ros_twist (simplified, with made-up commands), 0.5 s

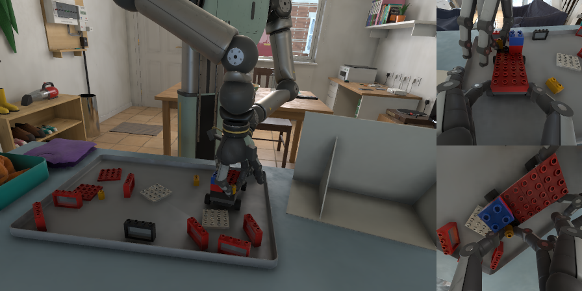R 550 -287 72, -3 8 -100, -20 98 8, 10, tips 0 -15 144, 23 78 145, 0 12 146, -23 78 145. L 450 -215 50, 60 -67 -43, -76 -64 -7, 58, tips 0 40 145, 23 -82 144, 0 -36 146, -23 -84 143. Base. Camera 984 -638 410, -76 52 -38, 54 84 6

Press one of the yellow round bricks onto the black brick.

right_twist: {linear: {x: 0.000, y: 0.000, z: 0.000}, angular: {x: 0.00, y: 0.00, z: 0.00}}
right_gripper: {position: 0.027}
right_thumb: {thumb_x: 0.000, thumb_y: -0.037, thumb_z: 0.007}
right_index: {index_x: 0.000, index_y: 0.024, index_z: -0.012}
right_middle: {middle_x: 0.000, middle_y: 0.053, middle_z: 0.012}
right_ring: {ring_x: 0.000, ring_y: 0.024, ring_z: -0.014}
left_twist: {linear: {x: 0.000, y: 0.000, z: 0.000}, angular: {x: 0.00, y: 0.00, z: 0.00}}
left_gripper: {position: 0.044}
left_thumb: {thumb_x: 0.000, thumb_y: 0.000, thumb_z: 0.000}
left_index: {index_x: 0.000, index_y: 0.000, index_z: 0.000}
left_middle: {middle_x: 0.000, middle_y: 0.000, middle_z: 0.000}
left_ring: {ring_x: 0.000, ring_y: 0.000, ring_z: 0.000}
cmd_vel: {linear: {x: 0.000, y: 0.000}, angular: {z: 0.000}}
